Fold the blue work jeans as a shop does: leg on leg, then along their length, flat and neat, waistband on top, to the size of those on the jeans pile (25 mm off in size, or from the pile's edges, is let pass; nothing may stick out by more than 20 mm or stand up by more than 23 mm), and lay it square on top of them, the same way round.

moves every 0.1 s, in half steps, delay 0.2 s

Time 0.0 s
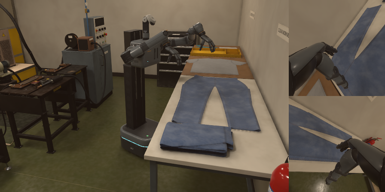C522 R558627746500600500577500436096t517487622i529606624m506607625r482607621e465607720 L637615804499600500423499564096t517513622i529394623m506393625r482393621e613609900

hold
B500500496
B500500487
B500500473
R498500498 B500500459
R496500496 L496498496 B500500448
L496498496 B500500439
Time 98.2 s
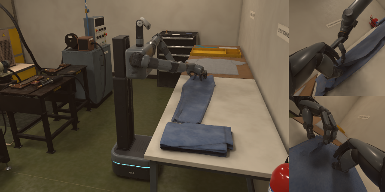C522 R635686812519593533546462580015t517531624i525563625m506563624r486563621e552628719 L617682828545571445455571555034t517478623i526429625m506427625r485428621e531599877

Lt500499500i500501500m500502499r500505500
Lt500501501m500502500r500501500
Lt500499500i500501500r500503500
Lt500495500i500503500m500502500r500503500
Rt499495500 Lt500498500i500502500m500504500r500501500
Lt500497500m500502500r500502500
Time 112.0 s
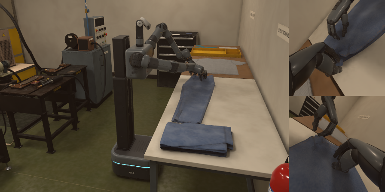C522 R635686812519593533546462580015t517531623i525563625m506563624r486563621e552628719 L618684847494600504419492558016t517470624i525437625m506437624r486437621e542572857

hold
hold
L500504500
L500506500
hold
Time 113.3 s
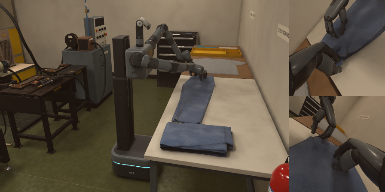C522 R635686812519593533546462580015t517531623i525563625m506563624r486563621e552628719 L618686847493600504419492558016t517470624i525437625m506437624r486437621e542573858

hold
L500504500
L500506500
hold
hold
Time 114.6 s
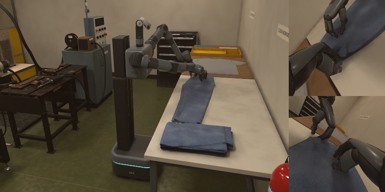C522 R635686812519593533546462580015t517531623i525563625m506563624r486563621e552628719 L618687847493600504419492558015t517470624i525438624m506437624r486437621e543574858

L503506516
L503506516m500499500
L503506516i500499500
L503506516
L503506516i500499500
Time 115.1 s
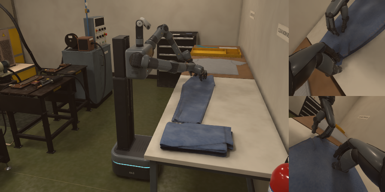C522 R635686812519593533546462580015t517531623i525563625m506563624r486563621e552628719 L619687850493600504419492558016t517470624i525437625m506437624r486437621e543574858

L501506516
Rt499494502 L501506514
L503506516
L503506516m500501501
Rt499494501 L503506516i500501500
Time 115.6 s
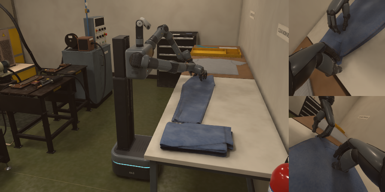C522 R635686812519593533546462580015t517532624i525563625m506563624r486563621e552628719 L619687853493600505419492558017t517470624i525436625m506436624r486437621e543575858

Lm500501500
Lm500500499
Li500501499
Rt499494501
R500504500t499492500i500501500m500502500r500502500 L502502502t500502499i500499499m500498500r500498500
R498494500498502502500t499491500 L502492502t500502500i500498500m500497500r500497500
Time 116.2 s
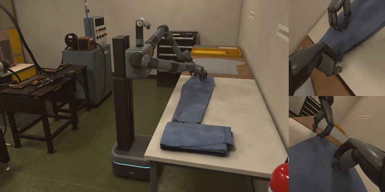C522 R635686812519593533546462580015t517531624i525563625m506563624r486563621e552628719 L619688855493600505419491558016t517470624i525437624m506437624r486437621e544575859

R496482500496504502500t499491500i500502500 L502482500t500503500i500498500
R496472498494506502500t499492500i500503500m500502500r500502500 L500476498t500504500i500496500m500496500r500496500
R494470496496506504500t500497500i500504500m500503500r500503500 L498474498t500503500e490486497
R494472496496506504500t501502500m500503500 L498472498t500504500i500495501m500496500r500496500e488486499
R494474496496508504500t501502500i500503500m500503500r500503500e507466488 L500472500i500497501e488486497
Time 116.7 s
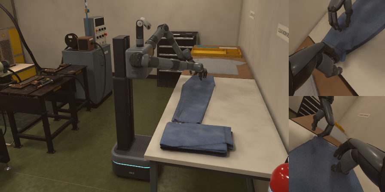C522 R634681812518594528550466580028t516521624i525567625m506566624r486567621e555622716 L620683855493600505419491558025t517474624i525433624m506432624r486432621e542572857

R495476490496514506500t501502500 L502472500498496498500t500505500i500496500m500495500r500495500e484488501
R493478484498522506500t501499500i500502500m500503500r500503500 L502470502498494498500t500502500i500499500m500498500r500498500e480488505
R489478477498526506500i500502500 L504468502498492498500t500505500i500495500m500495500r500495500
R488478469498526508500i500502500m500502500r500502500 L508468502498492496500t500502500i500498500m500498500r500498500
R488478459500526508500t500498500i500502500m500502500r500502500 L510468505498492496500t500506500i501494500m500494500r499494500e484492503
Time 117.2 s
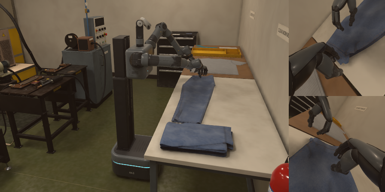C522 R632674808518596522564472572031t517523624i526570625m506570624r485571621e556616710 L620675856494600504417493555035t517479624i526428625m506427624r485427621e538569857

R487476451500528506500i500502500m500502500 L514466505498494498500t500502500i500498500m500498500r500498500e484496507
R483478445498528506500t500498500i500502500m500502500r500502500 L516464507498492498500t500506500i501494500m500494500r499494500
R482478439498526508500t500498500i500502500m500502500e499484446 L518462509498492496500t500502500i500498500m500499500r500499500
R480478433498526508500t500497500i500502500m500502500r500502500e495480444 L522460507498492496500t500507500i501494500m500494500r499494500e492496502
R480480427498526508500m500502500e493482442 L522460507498492498500t500502500i500499500m500499500r500499500e492500506
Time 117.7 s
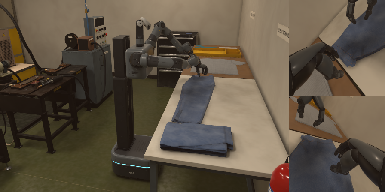C522 R628668794517597516582477553036t517521624i526573625m506573624r485574621e557615695 L624666857497600501413497549048t517485624i526421625m506421624r484420621e535566857

R478480423498526508500t500497500i500502500m500503500r500503500e489484439 L523460509498492498500t500507500i501494500m500494500r499494500e494500504
R477482419498526508500i500502500m500502500e485482439 L521462511498494496500e496500502
R475482414498528508500t500497500i500503500m500502500r500503500 L514474507e498500502
R475482410497526510500t500498500 Le500500502
R475484408495526510500t500497500i500503500m500503500r500502500
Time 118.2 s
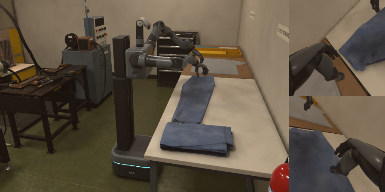C522 R622662773515598511594482531043t517517624i526577625m506577624r485577621e553611678 L630656859500600500410500544061t516492624i527414625m506414624r484414621e533566858

R473486408495526510500t500498500m500502500 L500502500500498500500
R473486408496526508500t500497500i500502500m500503500r500503500
R473486406498526508500i500502500e463480442
R473490404497528510500t500498500i500503500m500503500r500503500e463478448 L500498498
R473490406495528510500t500498500e463482452
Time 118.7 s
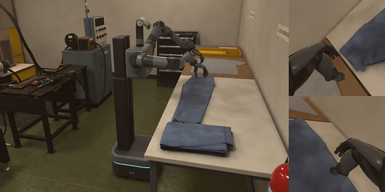C522 R615658748511599506599489507050t517513624i527580625m506580624r484580621e545607661 L630656859500600500410500543062t516493624i527414625m506414624r484414621e533566858

R475490410496526508500t500497500i500502500m500502500r500502500e461482454
R475494412497526510500i500502500m500502500r500502500e460484460
R477494415497526510500t500497500i500503500m500502500r500503500e458484460
R477496417497526510500m500502500e460486466
R477498421498528508500t500498500i500502500m500503500r500503500e464488472
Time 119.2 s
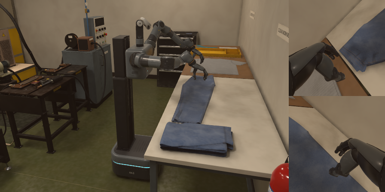C522 R608655723505600502598496481057t517510624i527584625m506584624r484584621e533603648 L630656859500600500410500543062t516493624i527414625m506414624r484414621e533566858

R478498427498528508500t500498500m500502500e465488474
R480500431498528506500i500501500
R478502433498528504500
R478500433498530502500
R478500433500530500500
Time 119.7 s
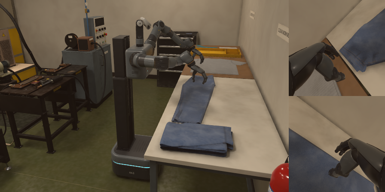C522 R601655703500600500590500456062t517507624i527586625m506586624r484587621e523600641 L630656859500600500410500543062t516493624i527414625m506414624r484414621e533566858

R478500435500530500500
R476500434500530502500e465490484
R476500436500530502500e465486486
R476500436500528500500
R474500436498528500500
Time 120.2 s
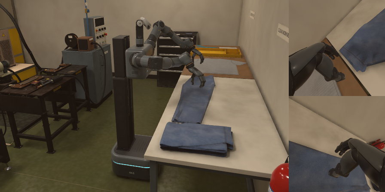C522 R595655685500600501574500432062t517507624i527586625m506586624r484587621e513598636 L630656859500600500410500543062t516493624i527414625m506414624r484414621e533566858

R474500436498530502500
R474500436500530502500
R474500436500530500500
R474500438500530500500
R474500438500530500500
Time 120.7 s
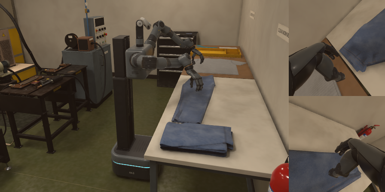C522 R588655667500600500552500415062t517507624i527586625m506586624r484587621e503597632 L630656859500600500410500543062t516493624i527414625m506414624r484414621e533566858

R472500438500530502500e470488496
R472500438498530502500e470486496
R471500440498530500500
R471500440500530500500
R471500442500530500500
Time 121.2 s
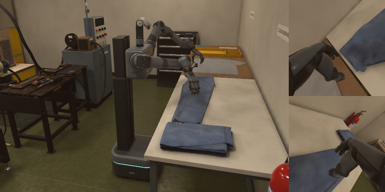C522 R580655651500600500526500403062t517507624i527586625m506586624r484587621e494594631 L630656859500600500410500543062t516493624i527414625m506414624r484414621e533566858

R469500440500530500500
R471500440500530500500
R469500442500530502500
R469500442500530502500
R471500442500530500500
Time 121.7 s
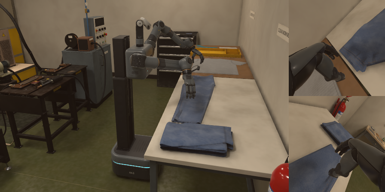C522 R572655635500600500497500400062t517507624i527586625m506586624r484587621e487593631 L630656859500600500410500543062t516493624i527414625m506414624r484414621e533566858

R471500442498530500500
R471500446498528500500
R482500467500516500500
hold
hold
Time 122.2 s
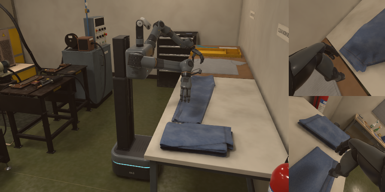C522 R565655621500600500473500404062t517507624i527586625m506586624r484587621e483592631 L630656859500600500410500543062t516493624i527414625m506414624r484414621e533566858

hold
hold
R499526484
R500550468
R500560464 L500500500
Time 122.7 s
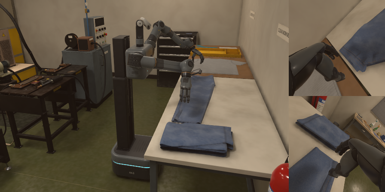C522 R565657620500600500473500404062t517507624i527586625m506586624r484587621e483593631 L630656859500600500410500543062t516493624i527414625m506414624r484414621e533566858

R500556466
R498550470
R497544476502502500500
R499540482e508504498
R501536486500500498500
